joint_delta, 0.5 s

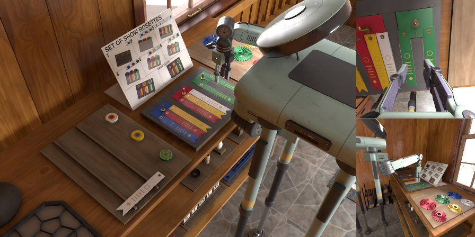R joints 103 100 -70 127 111 -100 -146, 505 -215 102, -1 0 -100, -11 -99 0, 38. Torso joints 605. Base. Camera -161 848 1132, 45 -52 -72, -76 -65 0

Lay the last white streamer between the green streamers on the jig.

R433581538635598598883500 T501
